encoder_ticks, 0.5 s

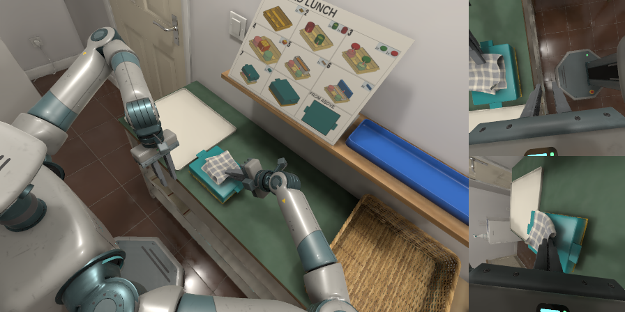R joints 94 55 -95 113 -55 49 -135, 551 -108 95, -1 76 -65, 0 -65 -76, 2. L joints 108 25 -84 136 106 -75 22, 362 2 131, 0 -24 -97, -100 -1 0, 28. Torso joints 542. Base. Camera 171 -380 825, 49 34 -80, 68 -72 11
3122,2671,972,3333,1419,2601,507,2,3272,2333,1098,3593,3249,1195,2304,28,542,0,0,2048

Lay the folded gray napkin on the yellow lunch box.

3118,2679,978,3330,1428,2607,494,20,3273,2332,1098,3592,3250,1195,2303,28,542,0,0,2048
